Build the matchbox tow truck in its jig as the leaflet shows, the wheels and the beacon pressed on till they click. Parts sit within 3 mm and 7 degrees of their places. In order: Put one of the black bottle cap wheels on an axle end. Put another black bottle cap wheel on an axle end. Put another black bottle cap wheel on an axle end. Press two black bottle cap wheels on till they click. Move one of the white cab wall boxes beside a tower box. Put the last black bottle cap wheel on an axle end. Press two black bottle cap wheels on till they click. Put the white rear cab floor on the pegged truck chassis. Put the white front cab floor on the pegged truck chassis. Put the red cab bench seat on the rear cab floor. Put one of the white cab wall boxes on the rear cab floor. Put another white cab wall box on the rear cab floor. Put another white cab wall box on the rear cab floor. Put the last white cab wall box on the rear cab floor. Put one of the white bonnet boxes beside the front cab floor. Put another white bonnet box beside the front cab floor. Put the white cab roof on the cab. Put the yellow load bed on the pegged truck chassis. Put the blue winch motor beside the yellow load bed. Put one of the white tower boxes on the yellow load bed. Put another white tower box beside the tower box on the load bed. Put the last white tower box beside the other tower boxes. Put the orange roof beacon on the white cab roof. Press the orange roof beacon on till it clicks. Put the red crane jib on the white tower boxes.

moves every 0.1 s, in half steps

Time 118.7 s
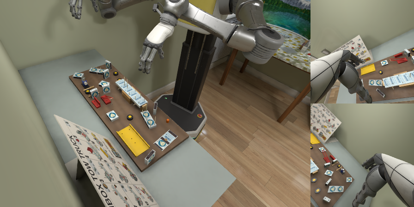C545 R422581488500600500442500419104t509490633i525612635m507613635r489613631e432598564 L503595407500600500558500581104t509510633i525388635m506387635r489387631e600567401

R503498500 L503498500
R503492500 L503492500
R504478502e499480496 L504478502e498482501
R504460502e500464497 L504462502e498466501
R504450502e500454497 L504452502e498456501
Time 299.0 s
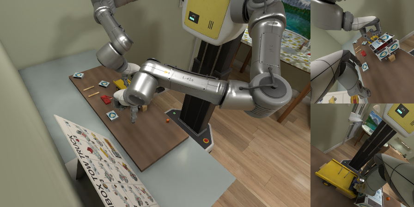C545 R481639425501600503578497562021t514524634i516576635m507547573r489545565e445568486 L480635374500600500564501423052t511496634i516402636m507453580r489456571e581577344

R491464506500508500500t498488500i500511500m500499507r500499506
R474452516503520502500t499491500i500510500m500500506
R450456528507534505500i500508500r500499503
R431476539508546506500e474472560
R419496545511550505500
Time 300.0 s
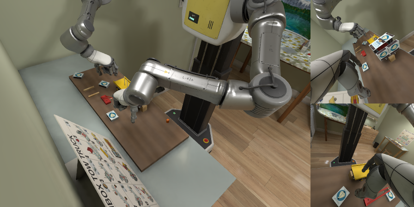C545 R447639443504598519599498490039t512513634i516589635m507547580r489543571e436562512 L480635374500600500564501423052t511496634i516402636m507453580r489456571e581577344

R440558533512548501500
R455562525509542501500
R472554515506532502500
R487544508504520501500 L503498502
R498528503502510501500
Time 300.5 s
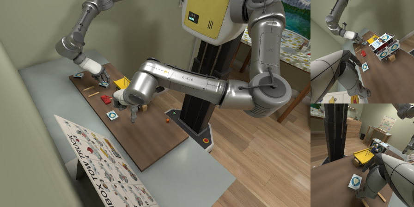C545 R438653448511596524592499460039t512513634i516589635m507547580r489543571e438569516 L480635375500600500564500423052t511496634i516402636m507453580r489456571e581577344

hold
hold
R503498502
hold
hold
hold
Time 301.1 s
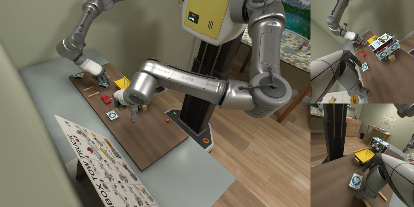C545 R438654448511597524591500460039t512513634i516589635m507547580r489543571e438570516 L480635375500600500564500423052t511496634i516402636m507453580r489456571e581577344

R504498498
hold
hold
hold
R503514502
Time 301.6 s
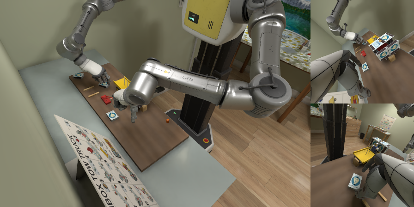C545 R438654447510597523592500460039t512513634i516589635m507547580r489543571e438570516 L480635375500600500564500423052t511496634i516402636m507453580r489456571e581577344

R504530501498498499500
R504532501e508520479
R502522501500500500500
R502510501
hold
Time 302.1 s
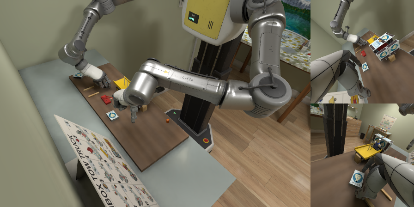C545 R438661447511597523592499460039t512512634i516589635m507547580r489543571e439574513 L480635375500600500564500423052t511496634i516402636m507453580r489456571e581577344

hold
R503500502t501505500i500497500 L487492511502500497500
Rt501507500i500495500 L468490521506500492500
Rt501506500i500495500 L447504536508500489500
Rt501503500i500495500 L433524546511500488500
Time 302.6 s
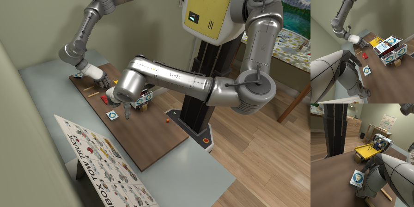C545 R438661447511597523592499460032t513517634i516584635m507547580r489543571e439574514 L472636380506600505564500423052t511496634i516402636m507453580r489456571e572578347

R502500501500500500500i500495500 L429540548513498485500
R502500501i500495500 L434550544513498485500
Ri500497500 L450556536511500488500
Rt500507499i501491498m500500498r500500498 L464554526509500491500
Rt501514498i502485497m500500496r500500497 L480546515505500493500e449510547
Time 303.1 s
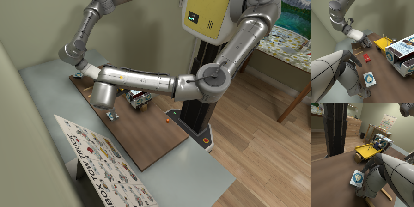C545 R438661447511597523592500460029t513518634i516580635m507547579r489544570e439574514 L458650390518597517565501424052t511496634i516402636m507453580r489456571e549584362

R504498501t501516498i502484497r500500497 L493536507502500497500
R504484501t501518497i501483497m500500497r500500497 L499518502
R506464499500504500500t501519497i501484497m500500497r500500497
R512440496500512500500t501518497m500500497r500500497 L504496501
R521424495500520500500t501518497m500500497r500501497
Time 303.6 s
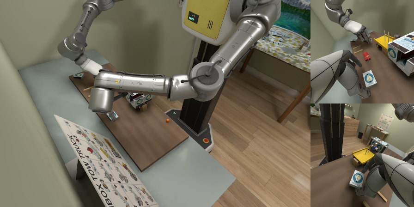C545 R440652447512597523589500455028t513519634i516579635m507547573r489544565e438570517 L457654390519597517565501424052t511496634i516402636m507453580r489456571e546585366

R533418489500526500500t501518497m500500497r500501497e488454534
R547418482500532500500t501518497m500500497r500501497e490452535
R562424475500534500500t501518497m500500497e492456531
R572436471500534497500t501518497m500501497r500501498e495466524
R579450468500532497500t501518497e497472518
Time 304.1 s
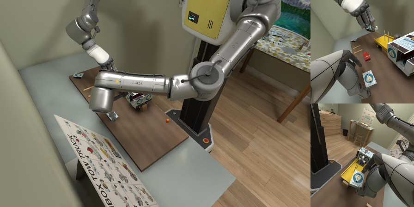C545 R454633441517597519573500431028t513519634i516579635m507548568r489545561e435557528 L457654390519597517565501424052t511496634i516402636m507453580r489456571e546585366

R582466468498530499500t500517497m500501499r500502499e498480506
R575486470498526499500t500517497i502483496e498488499
R562502475498522499500t500518497
R538516485498514499500t500518497
R519522494t500518497
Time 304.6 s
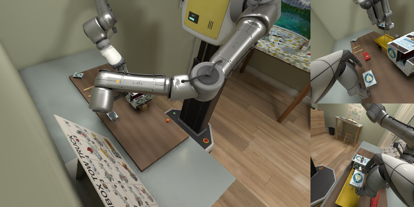C545 R469632434521597515559500419029t513519634i516579635m507548568r489547560e435554528 L457654390519597517565501424052t511496634i516402636m507453580r489456571e546585366

R507516500t500518497
Rt500518497
R503500500t500518497
Rt500518497
Rt500518497
Rt500518497
Rt500518497 L506498499
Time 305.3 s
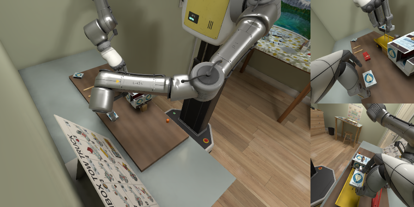C545 R469634434521597515559499419029t513519634i516579635m507548568r489547560e435555528 L457654390519597517565501424052t511496634i516402636m507453580r489456571e546585366

Rt500518497
Rt500518497
Rt500518497
Rt500518497
Rt500518497
Rt500518497 Lt500501500i500499500
Rt500518497 Lt499504500i500495500
Rt500518497 Lt499509500i500490500
Rt500518497 Lt498512499i500488499
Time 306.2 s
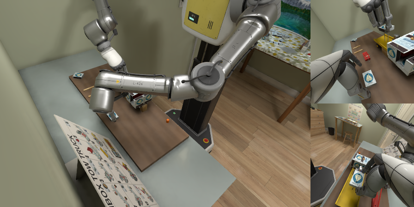C545 R469634434521597515559499419029t513519634i516579635m507548568r489547560e435555528 L457654390519597517565501424060t510500634i516396636m507453580r489456571e546585366

Rt500518497 Lt498510499i500491499
Rt500518497
Rt499518497
Rt499518497
Rt499518497
Rt499518497 L503498500t501495501i500504501
R504502498501500498500t499518497 Lt501491501i500507501
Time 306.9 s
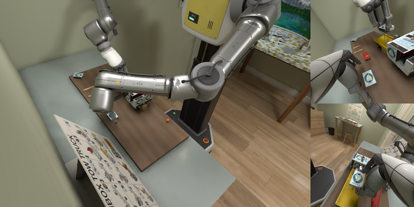C545 R469634434521597515559499419029t513518634i516579635m507548568r489547560e435555528 L457654390519597517565501424071t509509633i516390635m507453580r489456571e546585366

R504504498t499518497 Lt502489500i500509500
R504504498t499518497 Lt502490500i500506499
R503504500t499518497 L504498501t502490500i500504499
R502506501t499518497 Lt502490500i500505499
R502512501t499518497 Lt501496500i500508500
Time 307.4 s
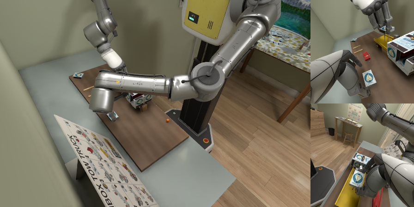C545 R469635434522596515559499419029t513518634i516579635m507548568r489547560e435557527 L457654390519597517565501424048t512492634i516403636m507453580r489456571e546585366

R504520501t499518497 Lt501496500i500509500
R504530501t499518497 Lt501497500i500504500
R503536500t499518497 Lt500499500
R503538500t499518497 Lt500493500i500506500m500500499r500500499
R503534500t499518497 Lt500499500i500501500m500500501r500500501
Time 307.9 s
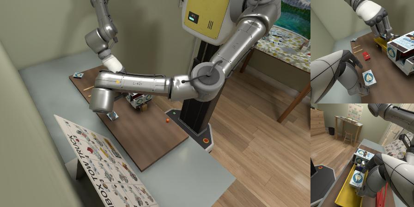C545 R470644434522596515559499419029t513518634i516579635m507548568r489547560e436562526 L457654390519597517565501424039t512487634i516411636m507453580r489456571e546585366

R503528500t499518497 L503506502t500495500i500506500m500501500r500500499
R504520501t499518497 L503522502t500502500i500498500m500500501r500500501
R504512501t499518497 L502530501
R502504501t499518497 L502526501
Rt499517497 L503516502
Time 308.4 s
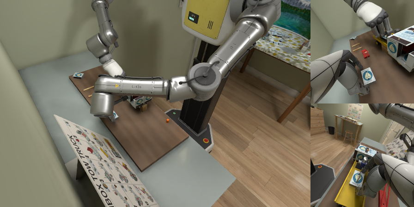C545 R470649434522596515559499419029t513519634i516579635m507548568r489547560e437565525 L457659390519597517565501424038t512487634i516412636m507453580r489456571e545588369

Rt499517497
Rt499517497 L503500500500500500500
Rt498517497
Rt498517497
Rt499509499i501492499 Lt500498500i500503500
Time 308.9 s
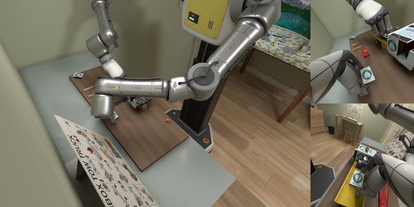C545 R470649434522596515558500419029t513518634i516579635m507548568r489547560e436565525 L457660390520597517565501424038t512487634i516412636m507453580r489456571e545588369

R502498501t500499500i500499500 L502498501t501496500i500505500
Ri500501500
Rt500499500 L502498501502498501500i500505500
Ri500501500 L504498501t500498500i500506500
Rt500499500 Lt500498500i500506500
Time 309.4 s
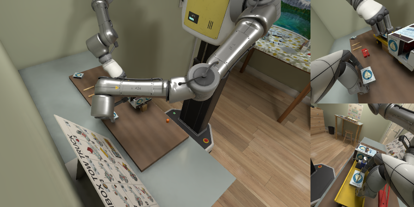C545 R469649434522596515559499419032t513517634i516582635m507548568r489547560e436565525 L457661391519596518565501424031t513483634i516419636m507453580r489456571e545588369

Rt499495500i500504500m500500501 Lt500499500i500503499
Rt499495500i500507500m500499506r500498505 Lt500492499i501509498m500500497r500500498
R503490500t499495500i500506500m500498508e499492492 Lt501485498i502515497r500500497
R503478500i500502500m500498508r500499506 Lt501483497i502516497m500500496r500500497
R494464505499510502500t500501500m500500506r500499506 Lt501481497i501517497m500500497r500500497
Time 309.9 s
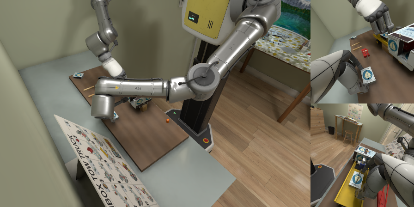C545 R469646434522596515558499419040t512511634i516588635m507546577r489545566e436563525 L457661390519596518565501424029t513482634i517421635m507453577r489456568e545588369

R476458513499528502500t500503500m500501504r500499505 Lt501481497i501517497m500500497r500500497
R458462521498544503500r500499504 L503490502t501482497m500500497r500500497
R447474526498552506500 L503476502t501482497m500500497r500500497
R445486529497554508500 L503452502t501482497m500500497r500499497
R445492529498556506500m500500501 L505430506t501482497m500500497r500499497
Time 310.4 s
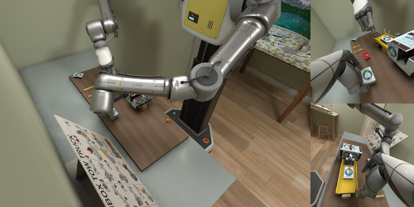C545 R456639440521598504519500402037t513514634i516587635m507547580r489544571e437555541 L457654391519597518565501424029t513482634i516421636m507452572r489456563e546587367

R446496528498556506500 L510416517t501482497m500500497r500499497e510464468
R444500527497556508500 L513410534t501482497m500500497e513460468
R444502527499556509500 L517412552t501482497m500499498r500499498
R443506528500556507500 L522422569t501482497m500499498
R444508527501556508500 L527440583501498498500t501482497r499498499
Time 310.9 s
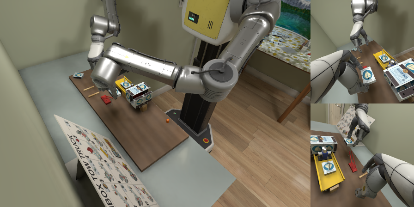C545 R440639447515599494468499405037t513514634i516587635m507547580r489544571e442562557 L460632404519597517565501424029t513482634i516421636m507451568r489454560e551578358

R443510525503556507500 L528456591t501482497
R444510524503556507500 L529474597t500482497
R444512524504556508500 L531488598t500482497
R443514525504558508500e510538497 L529504590t500482497
R443514525504558508500 L524514576502498501500t500482497
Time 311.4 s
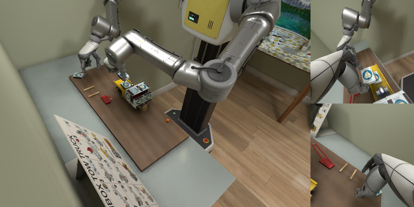C545 R424642453506599491425499434037t513514634i516587635m507547580r489544571e447572562 L467628429519597518566501425029t513482634i516421636m507451567r488453560e551579359

R444514524507556507500 L518522554t500482497
R445516522508556506500 L510526527502500501500t500482497
R445518522508556506500 L506522509t500482497
R445520522508556503500 L503510502t500482497
R447524523508556503500e495530452 Lt500482497
